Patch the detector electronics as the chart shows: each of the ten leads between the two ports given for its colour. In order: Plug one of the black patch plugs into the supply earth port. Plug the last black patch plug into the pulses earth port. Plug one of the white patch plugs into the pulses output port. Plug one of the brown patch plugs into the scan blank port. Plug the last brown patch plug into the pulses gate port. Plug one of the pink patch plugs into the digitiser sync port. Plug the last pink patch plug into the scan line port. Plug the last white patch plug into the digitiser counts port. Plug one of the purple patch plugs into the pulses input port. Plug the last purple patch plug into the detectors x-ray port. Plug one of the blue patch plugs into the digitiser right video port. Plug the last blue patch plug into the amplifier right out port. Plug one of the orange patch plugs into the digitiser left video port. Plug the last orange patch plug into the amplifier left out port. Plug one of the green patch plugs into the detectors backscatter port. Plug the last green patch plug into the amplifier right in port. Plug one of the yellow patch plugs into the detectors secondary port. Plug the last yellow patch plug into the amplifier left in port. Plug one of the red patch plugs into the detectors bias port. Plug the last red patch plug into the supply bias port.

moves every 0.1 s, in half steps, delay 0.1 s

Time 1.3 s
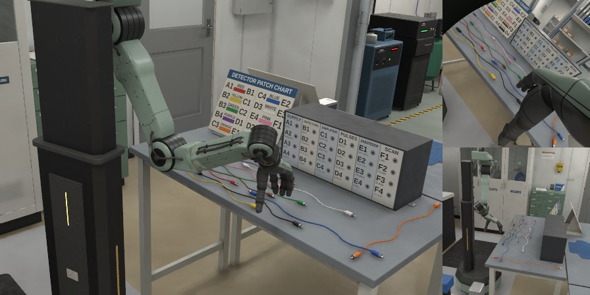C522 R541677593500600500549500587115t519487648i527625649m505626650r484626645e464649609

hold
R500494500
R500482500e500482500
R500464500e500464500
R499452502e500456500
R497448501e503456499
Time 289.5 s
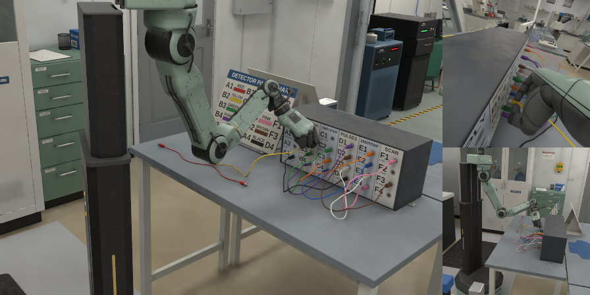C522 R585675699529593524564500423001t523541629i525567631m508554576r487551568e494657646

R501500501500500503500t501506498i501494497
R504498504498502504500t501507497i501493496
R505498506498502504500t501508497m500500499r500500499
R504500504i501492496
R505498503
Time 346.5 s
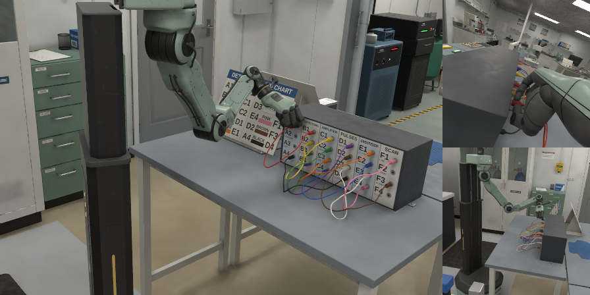C522 R574663716539592498555475420000t519542628i526567631m508554575r487552567e494646667

R512502513t507514493
Rt506515493i501484491
hold
hold
R501502507
R496502501
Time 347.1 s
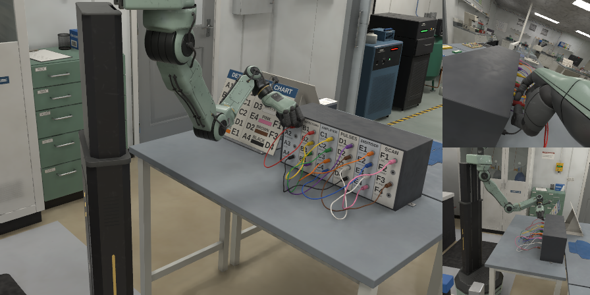C522 R575663716539592498555475420000t517542628i527567631m508554575r487552567e494646667

R496502501
hold
R500500506
R504500507
R506500510
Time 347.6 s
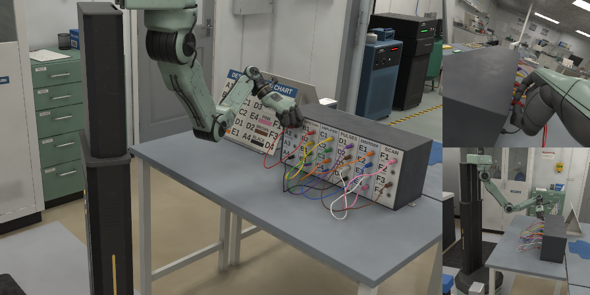C522 R574664716539592498555475420000t519542628i527567631m508554575r487552567e494647667

R508502512
R509502513
R510502515
hold
hold
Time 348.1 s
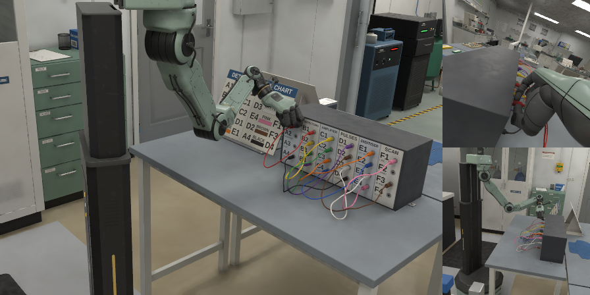C522 R574664716539592498555475420000t518542628i527567631m508554575r487552567e494646668

hold
R504500507
hold
Rt505511495i501487493
R501500504t502504499i500495498
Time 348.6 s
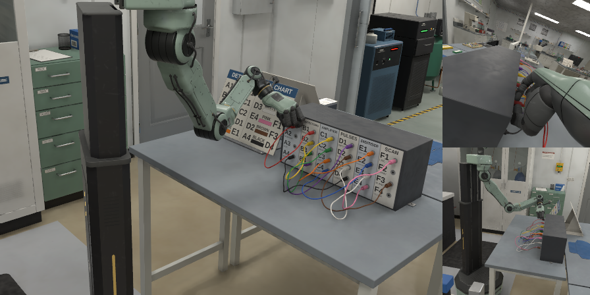C522 R575664717539592498555475420000t518542628i527567631m508554575r487552567e494646668

R499498501500500500500t499500500i499500500
R493482498501498501500t499499500
R481466493503494500500i500501499
R457460490507486499500t500499499i500501499
R434464489513478499500t502496500i499506500m500499505r500498505
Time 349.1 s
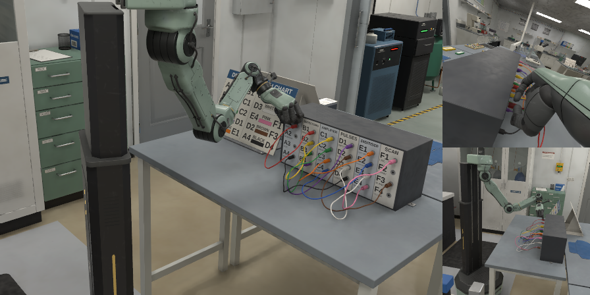C522 R572659716539592502558477422000t518541628i527567631m508554575r487552567e493647666

R415474495518472500500t503493500i498509500m500498509r500498506
R405488502518468500500t503490501i497511500m500499510r500499506
R399498504520468501500t502489500i497511499m499500507r500499507
R399504507520468504500t501490501i497510499m499500505r500499506
R405510510520468504500t501494500r500498505
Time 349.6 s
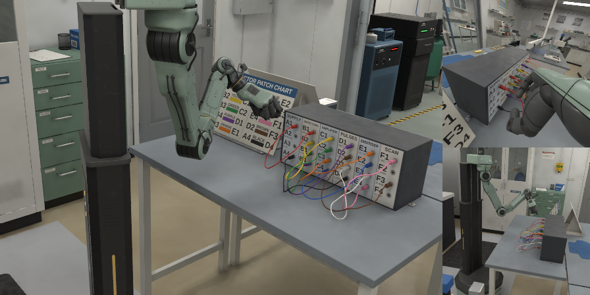C522 R547654717535589529578490438019t521529628i523581631m508553586r487550576e479658653

R416518511518470505500t501499500m500500502
R443526514515476505500
R471530518510484505500m500500501r500500501
R489520512505490503500
R498508504
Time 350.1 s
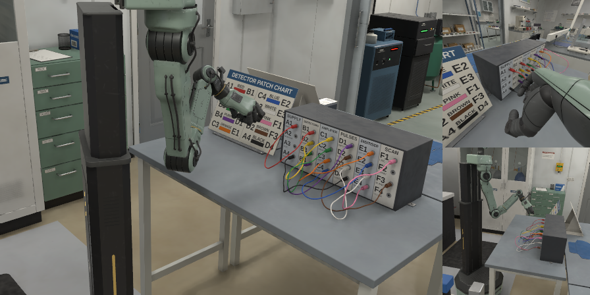C522 R530660721523585547590500456023t522527628i522586630m508552589r487548580e471664637

hold
hold
hold
R500500500
hold
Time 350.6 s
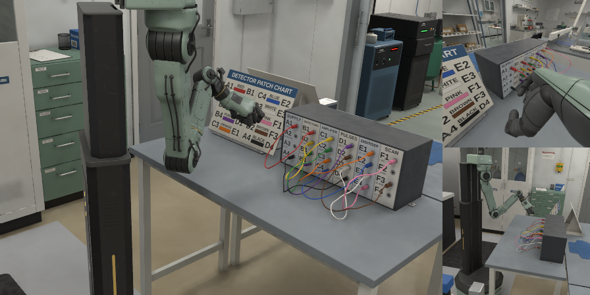C522 R530660722523585548590500457023t522527628i522586630m508552589r487548580e471664637

hold
hold
hold
hold
hold
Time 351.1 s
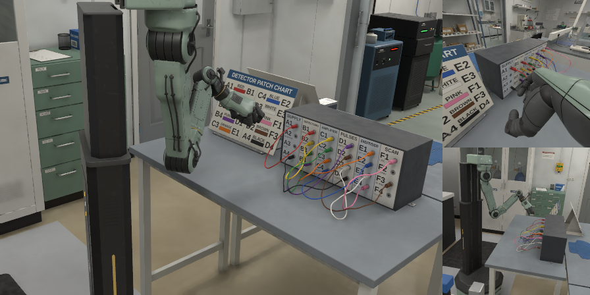C522 R530660722523585548590500457023t522527628i522586630m508552589r487548580e471664637

done
